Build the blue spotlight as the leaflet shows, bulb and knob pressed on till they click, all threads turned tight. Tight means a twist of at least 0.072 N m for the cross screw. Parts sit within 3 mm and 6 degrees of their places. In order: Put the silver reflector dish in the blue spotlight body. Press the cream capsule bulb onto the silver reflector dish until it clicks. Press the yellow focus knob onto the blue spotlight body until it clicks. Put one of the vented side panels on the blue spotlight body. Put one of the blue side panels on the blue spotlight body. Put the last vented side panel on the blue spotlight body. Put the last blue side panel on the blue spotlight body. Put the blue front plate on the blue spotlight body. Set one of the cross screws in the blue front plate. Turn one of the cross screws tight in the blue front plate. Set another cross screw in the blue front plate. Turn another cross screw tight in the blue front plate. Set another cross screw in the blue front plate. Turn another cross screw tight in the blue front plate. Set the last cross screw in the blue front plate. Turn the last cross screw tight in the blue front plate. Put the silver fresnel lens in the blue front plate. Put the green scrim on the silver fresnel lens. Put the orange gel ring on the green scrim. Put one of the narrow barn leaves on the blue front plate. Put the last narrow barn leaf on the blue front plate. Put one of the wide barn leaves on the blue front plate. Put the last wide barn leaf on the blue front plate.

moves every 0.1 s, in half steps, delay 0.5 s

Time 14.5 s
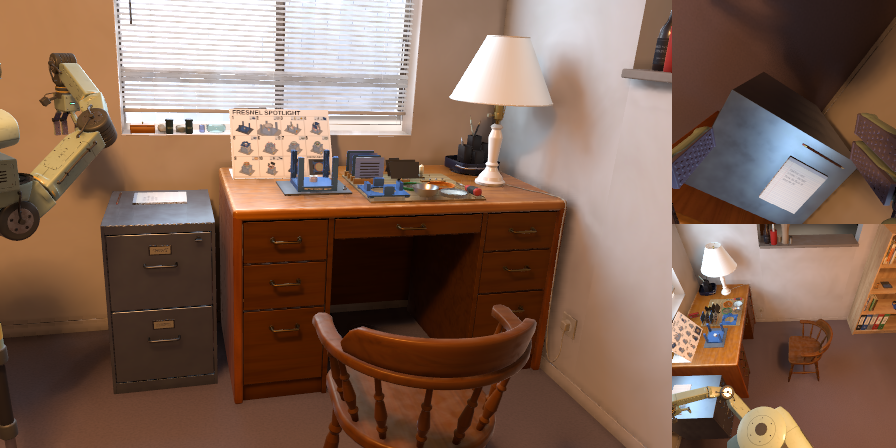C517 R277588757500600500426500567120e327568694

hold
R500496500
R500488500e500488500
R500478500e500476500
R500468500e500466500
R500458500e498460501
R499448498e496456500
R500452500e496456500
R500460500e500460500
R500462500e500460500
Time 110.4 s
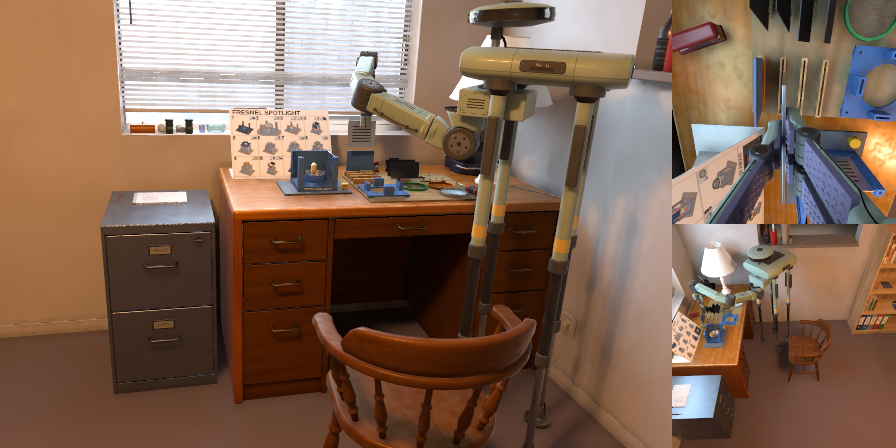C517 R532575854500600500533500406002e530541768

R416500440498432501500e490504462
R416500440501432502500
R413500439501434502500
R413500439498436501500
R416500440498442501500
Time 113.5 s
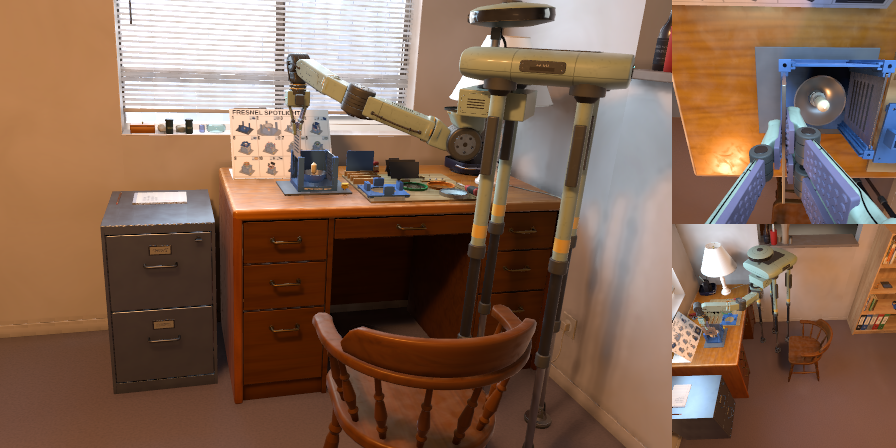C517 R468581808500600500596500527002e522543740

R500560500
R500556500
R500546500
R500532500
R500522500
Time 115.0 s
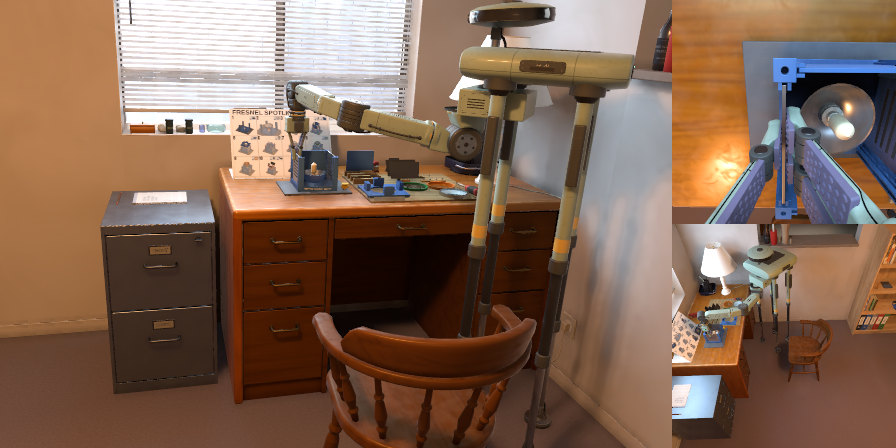C517 R468605808500600500596500527002e519555734

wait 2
R500486500
R500474500
R500468500
R503466501
R513462512500496500500
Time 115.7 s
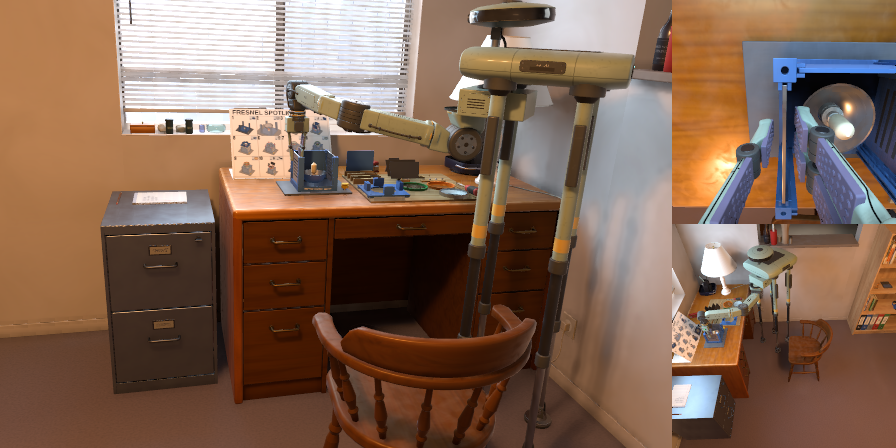C517 R468605808500600500596500527020e519555734

R526460525500488500503
R548474545500474500500
R566490563500462500500
R576498574500450500500
R579498576500440500500
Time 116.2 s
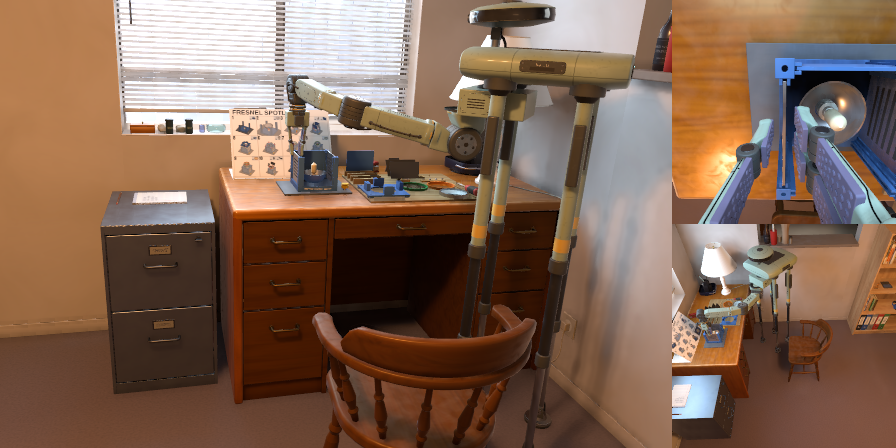C517 R468599808500600500596500527020e519552735

R578496575500434500500
R576498576500432500500
R576498576502430499500
R578498575502430499500
R580498574502430499500
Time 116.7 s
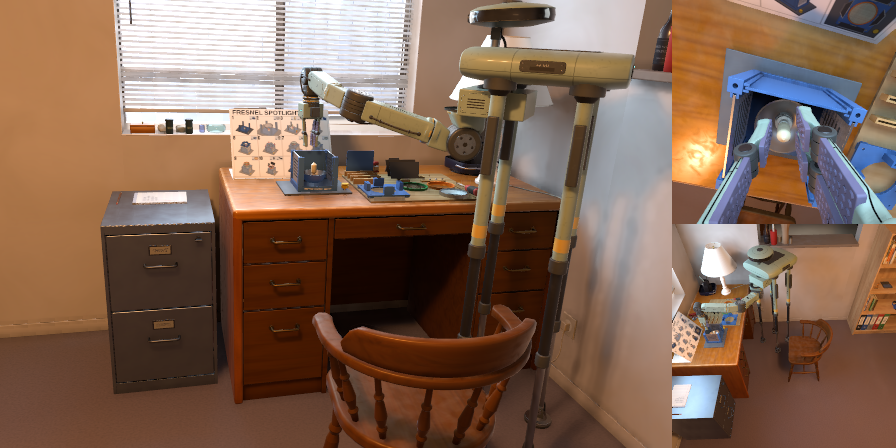C517 R482593822500600500585500553023e521547742

R578498575500432500500
R579496576500438500500
R576500576500444500500
R567520567502456499500
R554540553502470499500
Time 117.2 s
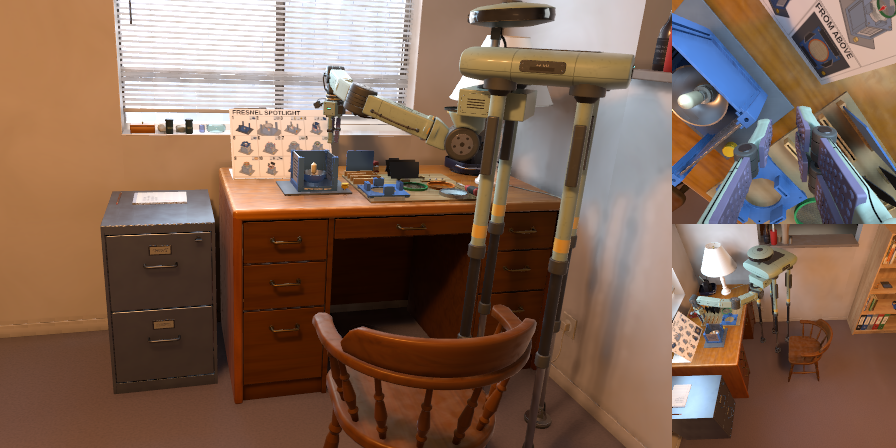C517 R504592843500600500535500594023e525544756

R533550530502484499500
R515546512
R504528503500498500500
hold
hold
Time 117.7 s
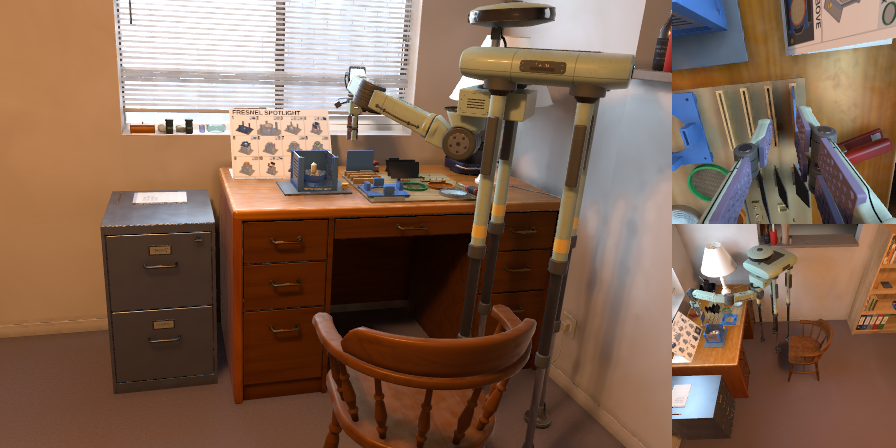C517 R524593863500600500482500598023e533542774

hold
hold
R500516500
R499534498
R499540498
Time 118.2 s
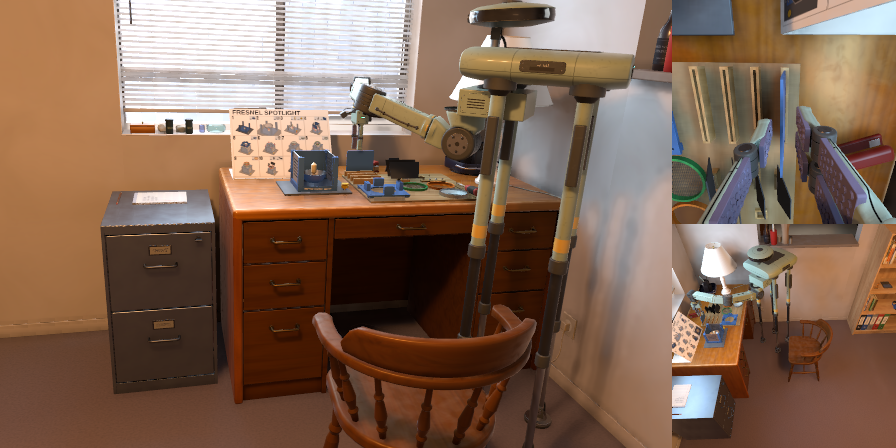C517 R529602867500600500474500597023e533546778

R500536500
R500520500
hold
R500500500
R500500500500500500477
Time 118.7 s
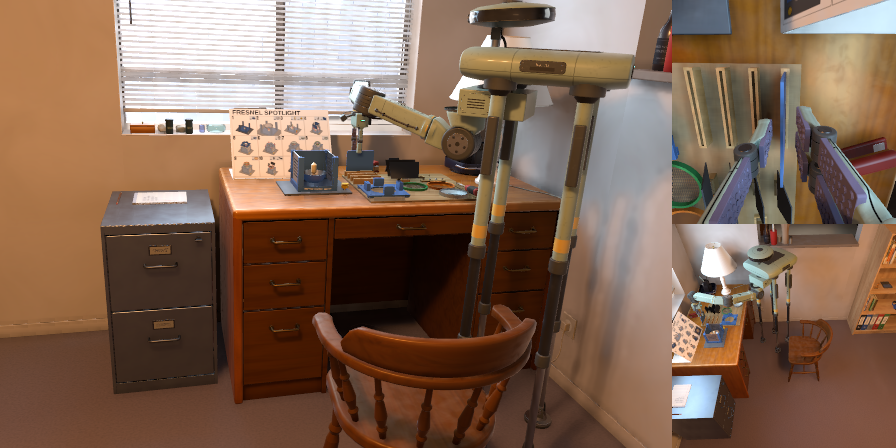C517 R528607867500600500474500597023e533547777

hold
hold
hold
hold
hold
hold
